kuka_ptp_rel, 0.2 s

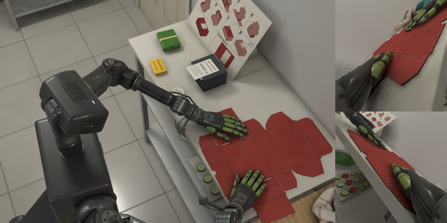R joints 51 47 -77 98 32 -20 36, 538 -109 799, 28 27 -92, 74 55 39, 31, tips 55 104 74, 26 144 96, 4 155 99, -18 147 95, -40 123 84. L joints 51 48 -75 94 34 -22 35, 567 151 800, 31 -20 -93, -78 50 -37, 31, tips 55 -104 74, 27 -145 95, 4 -156 99, -18 -147 95, -40 -123 85. Torso joints 395. Base. Camera 89 -696 2244, 18 58 -80, 95 -32 -2

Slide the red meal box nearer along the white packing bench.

R: PTP_REL {A1 -3.63, A2 1.23, A3 2.66, A4 4.47, A5 -4.07, A6 -2.36, A7 2.05}
R: GRIP(27.9)
L: PTP_REL {A1 -3.36, A2 2.50, A3 2.31, A4 4.75, A5 -4.56, A6 -1.56, A7 3.46}
L: GRIP(27.1)
L: SET_middle({middle_x -0.3, middle_y 1.7, middle_z 2.0})
L: SET_ring({ring_x 0.5, ring_y 1.0, ring_z 0.7})
